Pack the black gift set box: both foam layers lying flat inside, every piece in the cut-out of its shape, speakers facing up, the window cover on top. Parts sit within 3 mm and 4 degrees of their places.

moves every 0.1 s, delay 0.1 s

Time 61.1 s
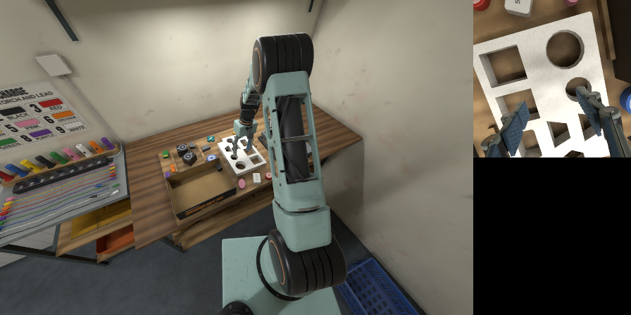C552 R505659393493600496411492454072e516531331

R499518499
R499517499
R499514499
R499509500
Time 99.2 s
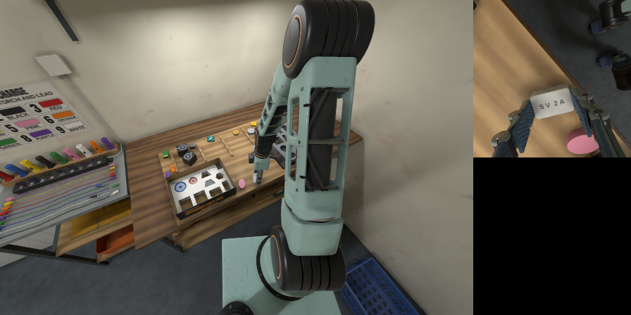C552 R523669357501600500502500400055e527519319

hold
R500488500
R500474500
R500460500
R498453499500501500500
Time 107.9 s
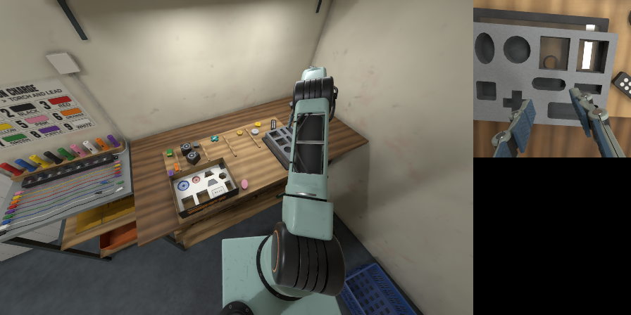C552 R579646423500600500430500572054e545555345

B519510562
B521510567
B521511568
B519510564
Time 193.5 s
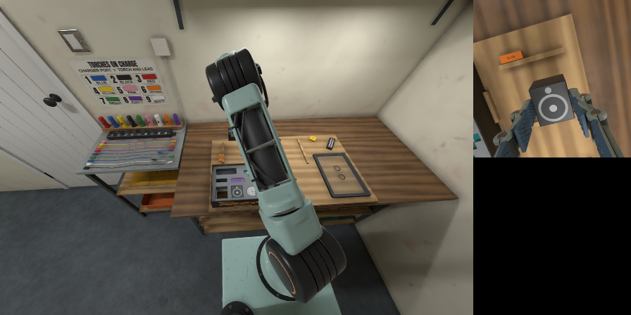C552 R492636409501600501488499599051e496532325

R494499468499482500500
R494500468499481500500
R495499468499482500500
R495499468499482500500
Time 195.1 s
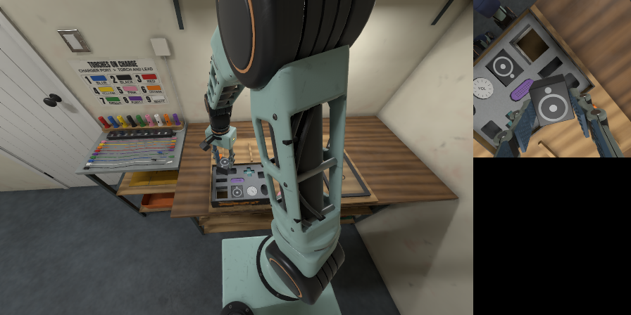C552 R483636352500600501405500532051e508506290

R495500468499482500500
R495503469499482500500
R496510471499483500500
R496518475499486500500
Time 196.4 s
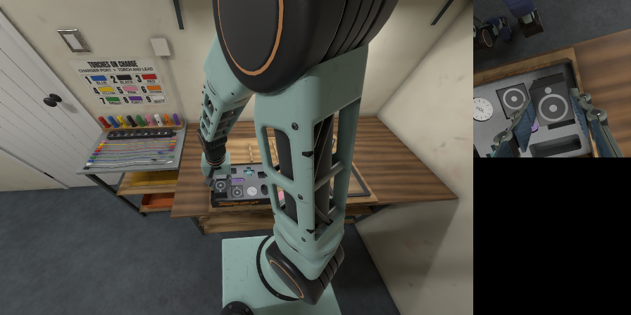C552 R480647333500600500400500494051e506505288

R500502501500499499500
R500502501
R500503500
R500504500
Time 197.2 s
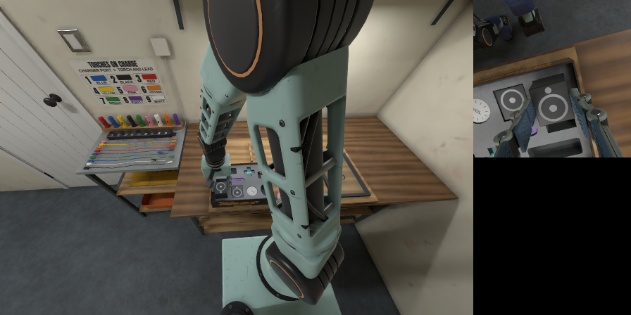C552 R480650333501600500400501493051e504507291

R500505500
R500505500
R500505500
R500505500
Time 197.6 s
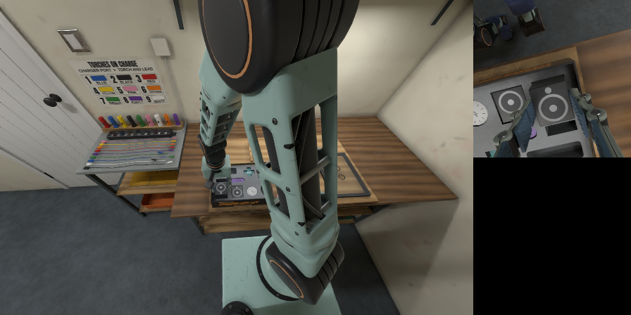C552 R480652333501600500400501493051e503508293

R500504499
R501504500
R500505500
R500505500
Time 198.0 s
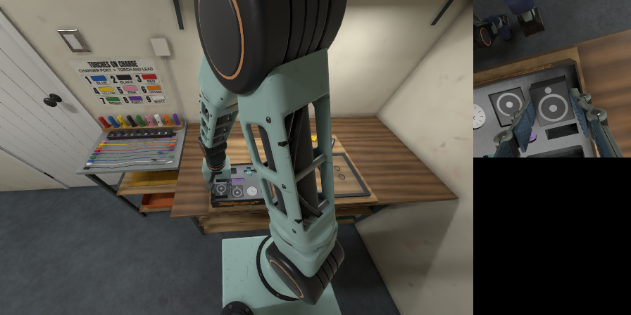C552 R480655333501600500400501493051e502509294

R500504500
R500504500
R500505500
R500505500
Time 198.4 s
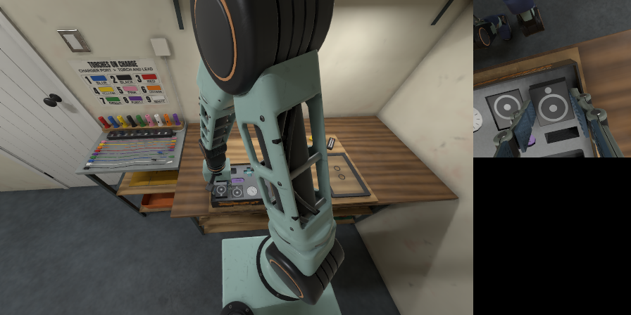C552 R480657333501600500400501493051e500510296

R501503500
R501501500
hold
R500500500
hold
R500500500500500500510
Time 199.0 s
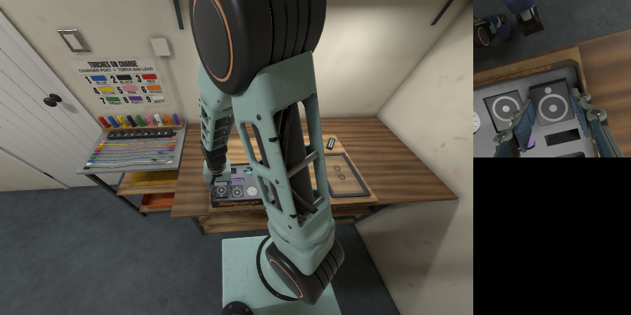C552 R480658333501600500400501493051e500510297

R500500500500500500505
hold
hold
R500494500
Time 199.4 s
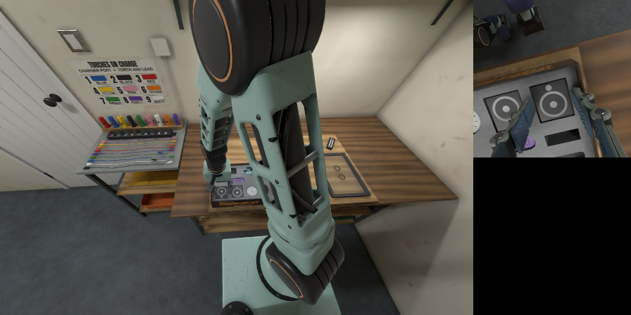C552 R480658333501600500400501493056e500510297

R501482500
R510474500500496500500
R524473500499489500500
R535481501499484500503
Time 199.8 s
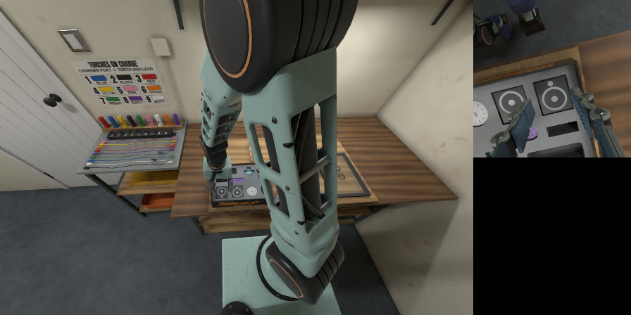C552 R483649333501600500401501488056e508505290

R539492502500482500500
R540499502500482500504
R541500501500481500500
R541500501500481499500
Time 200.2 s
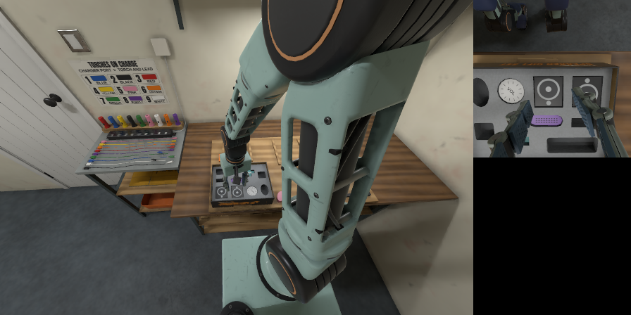C552 R501646333500600500408500462061e518503287

R541500501500481499500
R540500501500482499504
R540500501500482499500
R541500500500481499500
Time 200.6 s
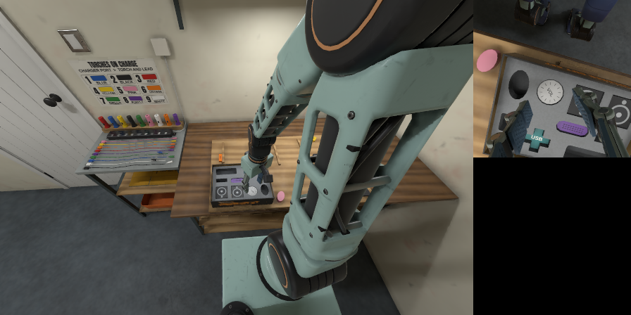C552 R519646334500600500422500437065e524502286

R541500500500481499500
R541500499500481499504
R541500498500481499500
R538508498500483499500
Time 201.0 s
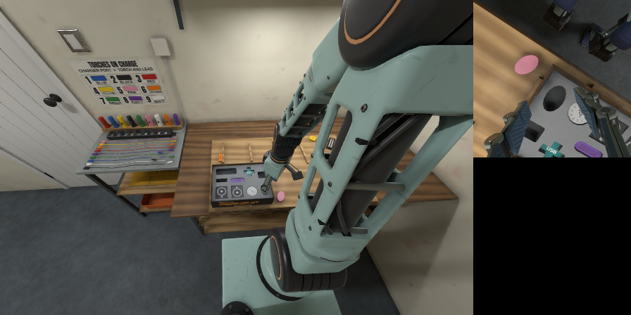C552 R537646333500600500443500418069e530502286

R534522498500485499500
R523532498500489499500
R510534499
R502528499
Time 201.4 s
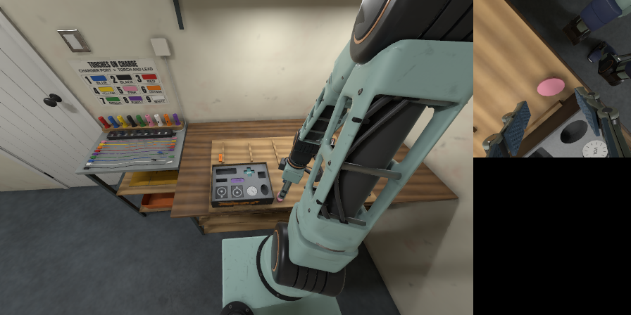C552 R549656332500600500460500408069e537507299

R500518500
R499509500
R499503500
R500501500
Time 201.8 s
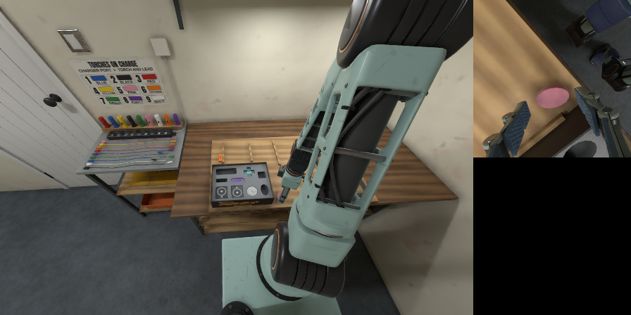C552 R549663332501600500461500408069e538510305

hold
R500500500
R500504500
R500511500
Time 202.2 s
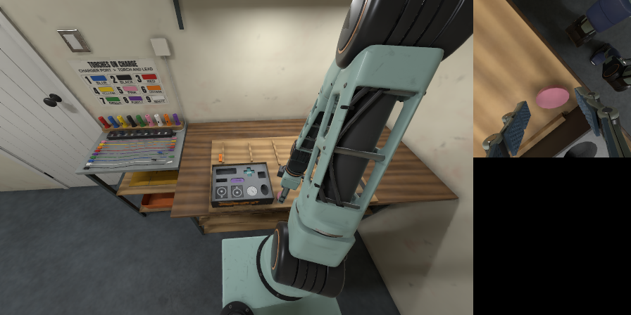C552 R549664332501600500460500408069e539511306

R500514500
R500512500
R500508500
R500503500
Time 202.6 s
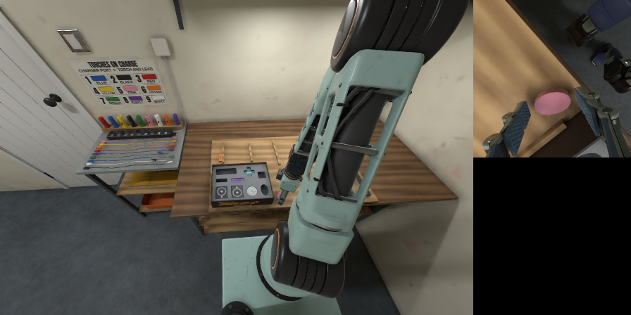C552 R549669332501600500460500408069e541514311

hold
R499499500500501500476
R500500500
hold
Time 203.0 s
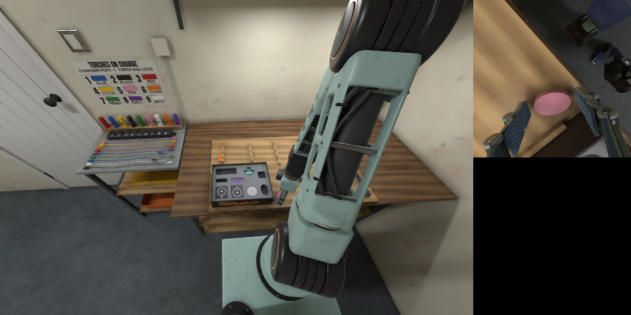C552 R549669332501600500460500408059e541514311

hold
hold
hold
hold
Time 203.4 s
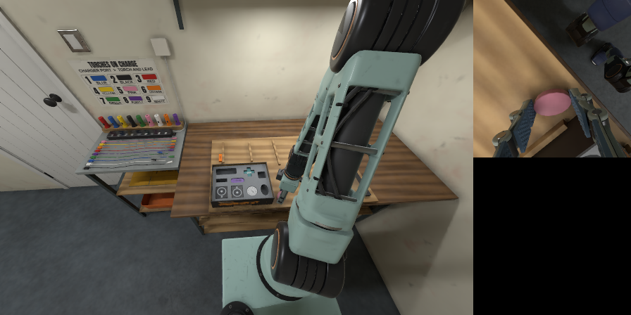C552 R549669332501600500460500409053e541514311

hold
R500489500
R500476500e489484476
R499463499e484477462
R498455500500498500500e483476453
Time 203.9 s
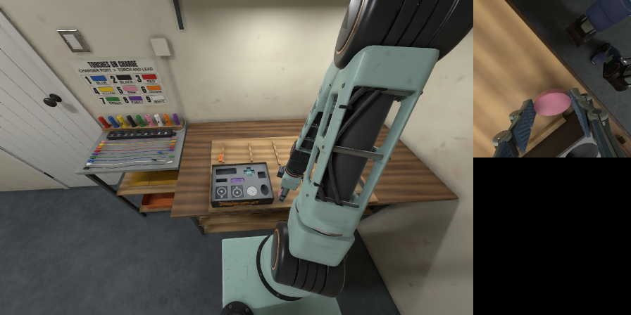C552 R549660332501600500460501409053e537508301

R492456502500494500500
R485463503499489501500
R479477504499485500500
R476490505500483500500
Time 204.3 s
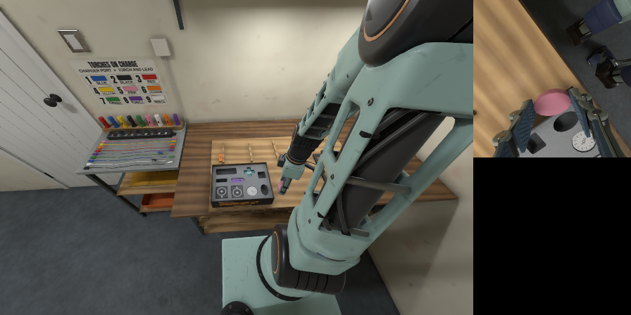C552 R543644333501600500474500403053e531501284

R474499505500483500500
R475504505500483501500
R477512504500484501500
R481519503500487501500
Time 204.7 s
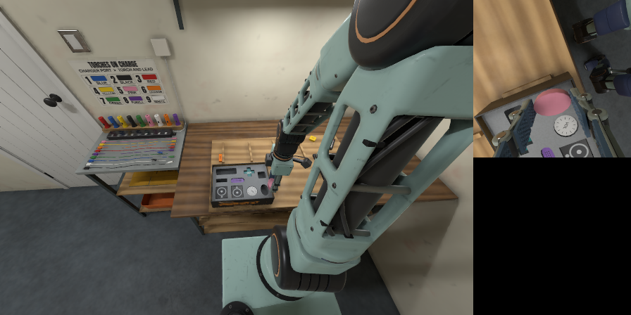C552 R533646335501600500499500400053e529502287

R489520502500492500500
R496517501
R499512500
R500507500
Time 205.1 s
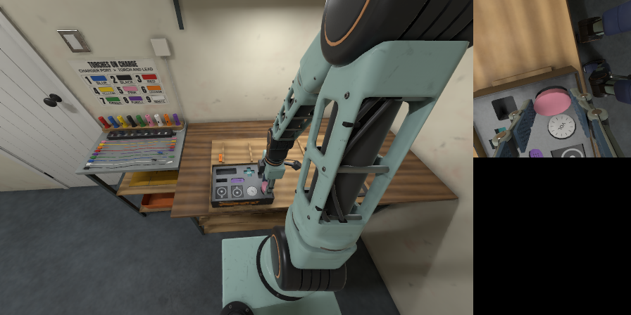C552 R529653336501600500506500400053e528505295

hold
hold
R500500500
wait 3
R500501500
R500502501500500499500
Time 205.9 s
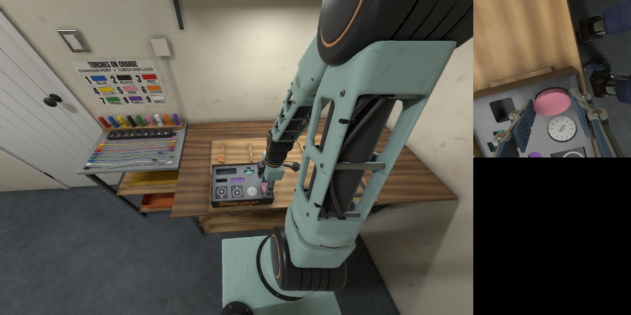C552 R529654336501600500506500400053e528505296

R500503501
R500504500
R500504499
R500504499
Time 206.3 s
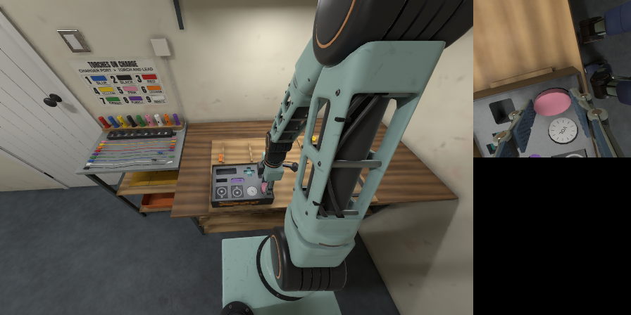C552 R529656336501600500506500400053e528506298

R500504500
R500505501
R500504500
R500502500
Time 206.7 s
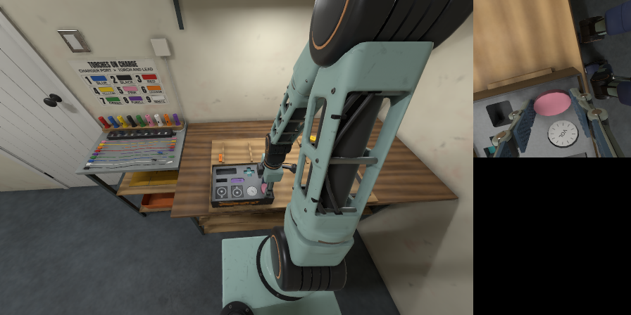C552 R529658336501600500506500400053e528507300

hold
R500500500
hold
R500500500500500500510
R500500500500500500508
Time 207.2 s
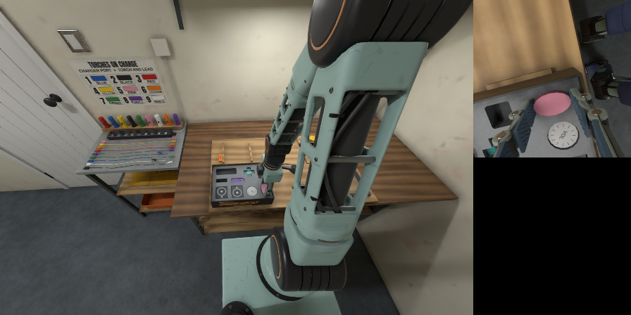C552 R529658336501600500506500400053e528507301

hold
hold
R500498500
R499489500
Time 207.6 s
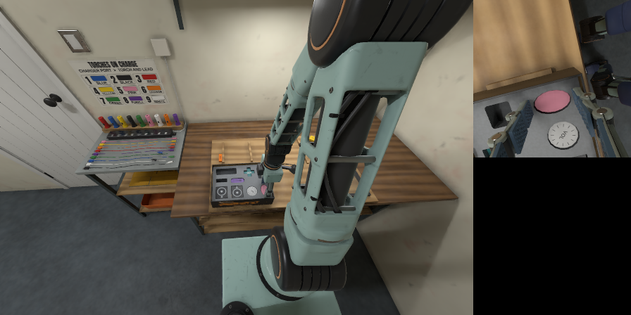C552 R529658336501600500506500400061e528507300

R497480502
R489474511
R478474522
R469484530
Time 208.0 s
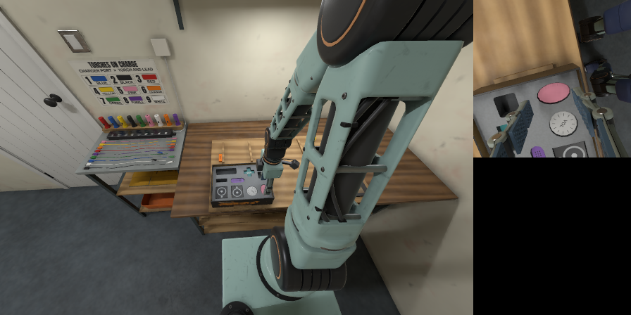C552 R526649339501600501506501400061e526504292

R465495534500500501503
R463500537
R463501536500501501504
R463500535
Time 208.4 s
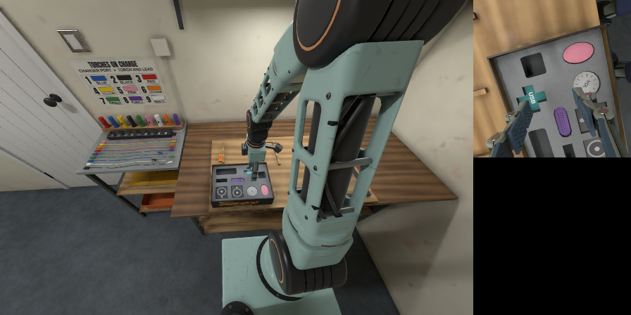C552 R511646354501600500506500400065e520508302

R463500536
R463500536
R463500536
R464500536e480519521
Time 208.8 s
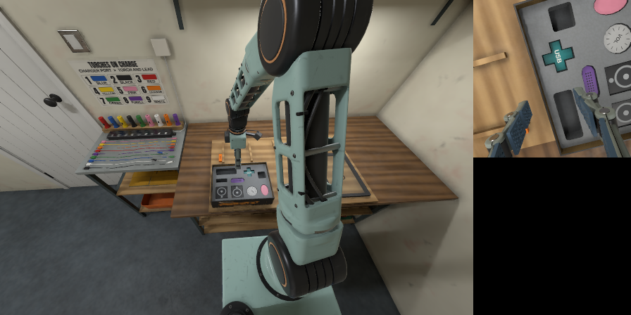C552 R494646370501600500505500400065e513515312

R464501536501501501503
R464503535
R465507534
R474522525
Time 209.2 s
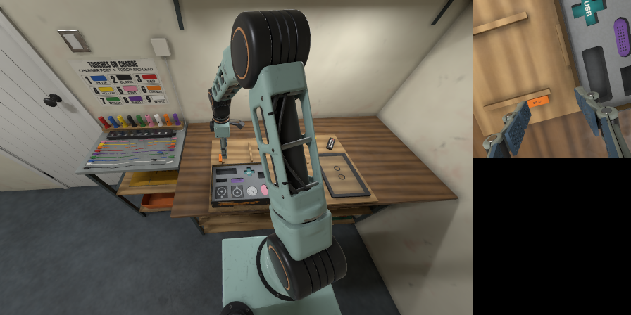C552 R478647386501600500505500400068e504526322

R484536515
R493537507
R498530502
R501520500
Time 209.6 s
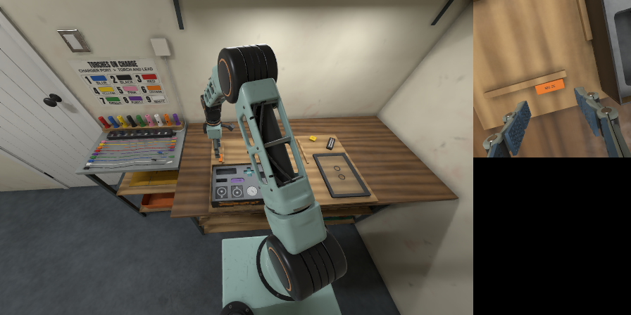C552 R472661392501600500505500400068e500536330

R501512500
R501505500
R500502500
hold
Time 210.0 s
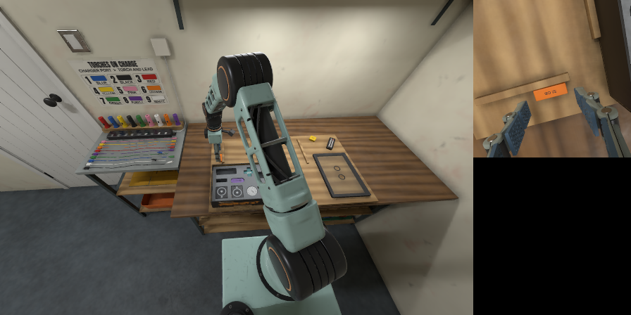C552 R472665392500600500505500400068e500538331

hold
R500507500
R500513500
R500513500
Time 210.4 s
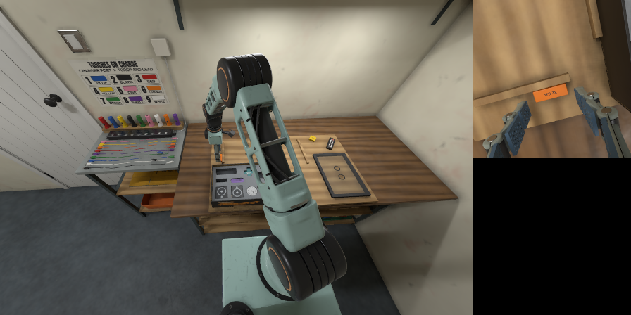C552 R472668392500600500505500400068e499539332

R500510500500499500500
R500505500
hold
hold
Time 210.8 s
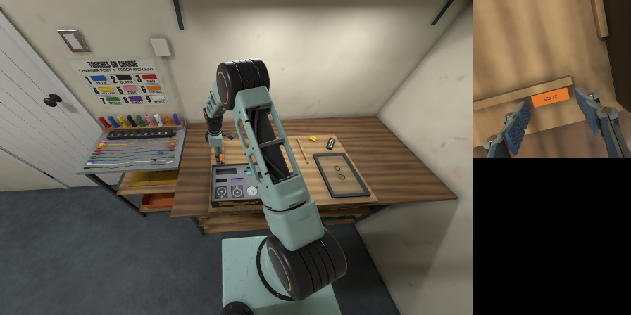C552 R472671392500600500506500400068e499541333

R500500500500500500475
hold
hold
hold
hold
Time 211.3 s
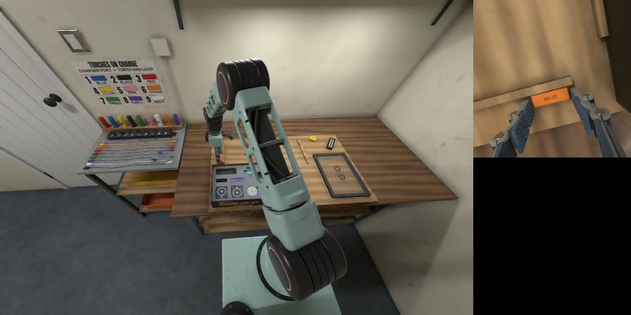C552 R472671392500600500506500400052e499541333

hold
hold
hold
R500488500
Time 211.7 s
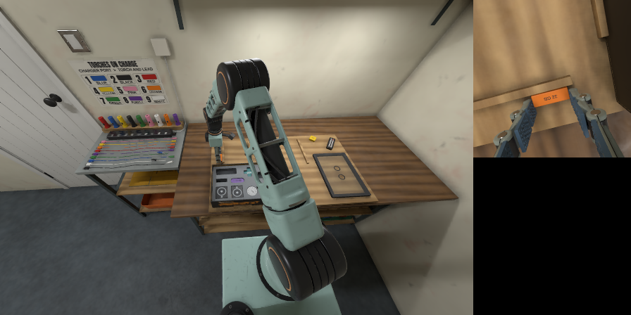C552 R472671392500600500506500400051e499541333

R500474500
R500459500
R501452498499502499500
R502456492499508499500
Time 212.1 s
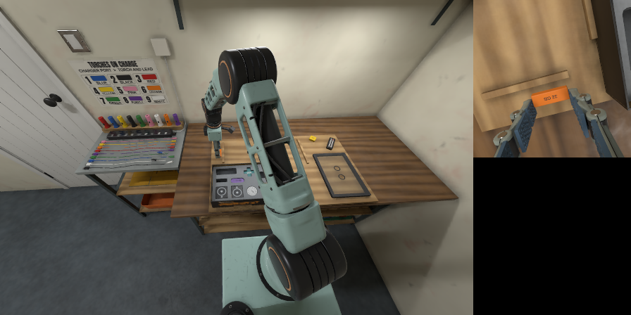C552 R472655392501600501504501400051e502532327

R502468487500514500500
R502481484500517500500
R503491483499518500500e495488484
R503497483499518500500
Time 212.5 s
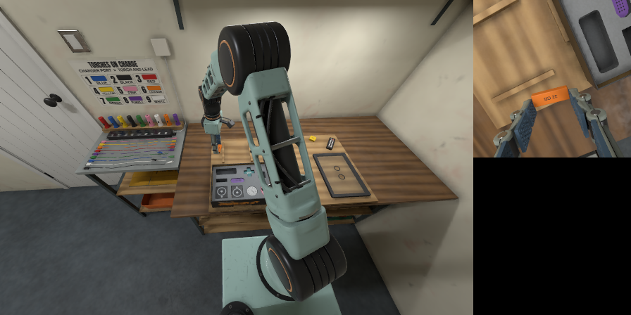C552 R473645386500600501480501402051e501524319

R503499483499518500500
R504499483500519500500
R503500483500518500500
R503500482499518499500
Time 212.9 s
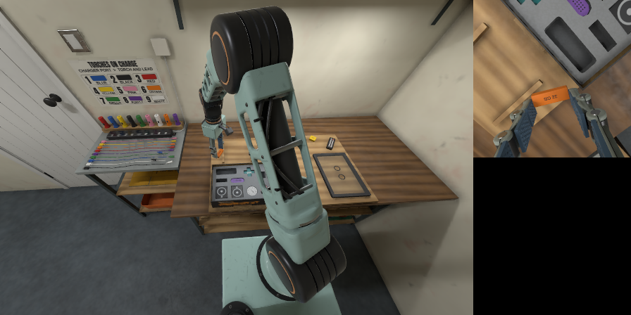C552 R475644378500600501453501412051e501520313

R502500482499518499500
R503500483500518500500
R503500483500518500500
R503500483499519500500
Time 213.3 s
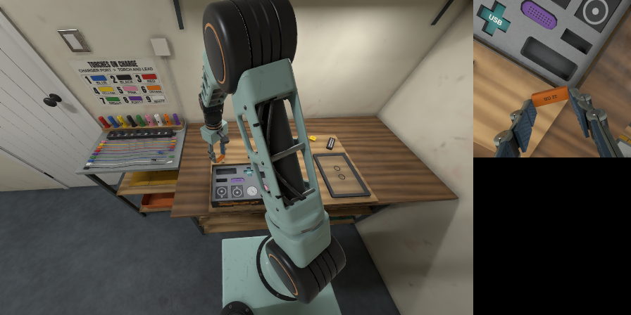C552 R476644370500600501430501428051e499516308

R503500483499519500500
R503500483500518500500
R503500482500518500500
R503500482500518500500
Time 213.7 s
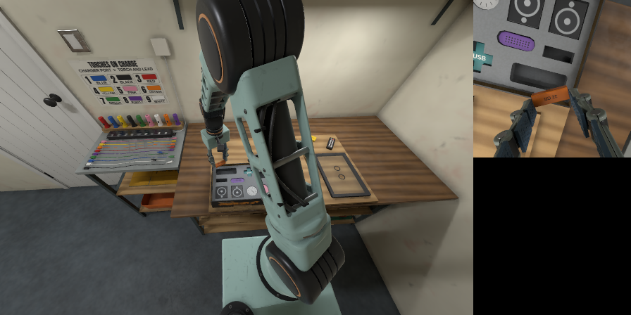C552 R477644362500600500413500451051e499513302

R503501483499518500500
R503502483499518499500
R503505483500518499500
R503511484500517500500
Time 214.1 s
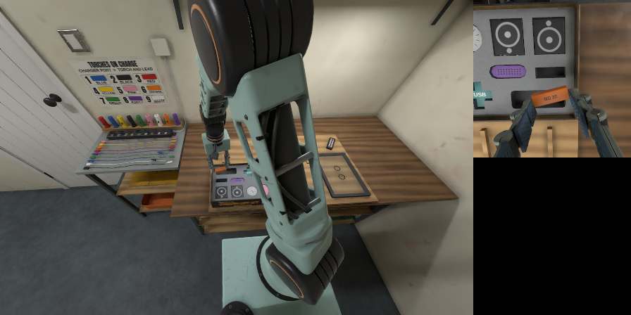C552 R478645355501600500403501477051e498511298

R503516486500515500500
R502519491500510500500
R500519496
R500513499500501500500
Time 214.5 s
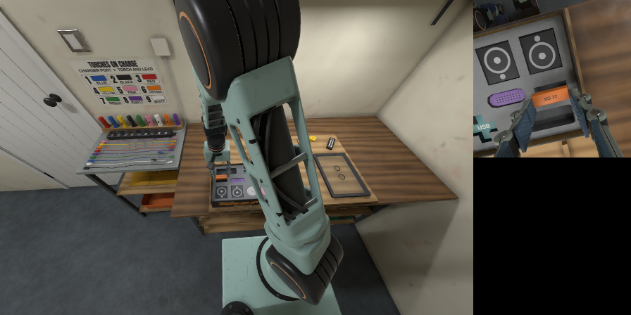C552 R479653351501600500400501493051e496513300

R501508500
R500503500
hold
hold
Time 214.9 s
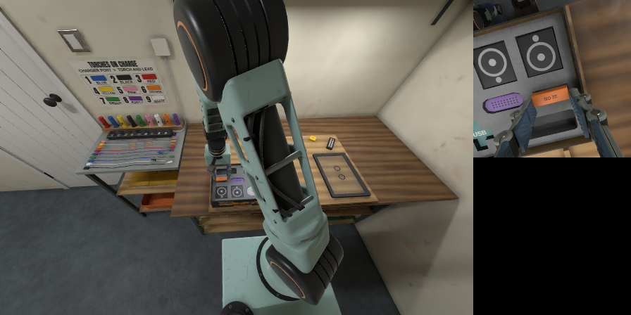C552 R479655351501600500400501493051e495514301

hold
R500500500
R499501500499500500500
R499502500
R500503500
R500503500
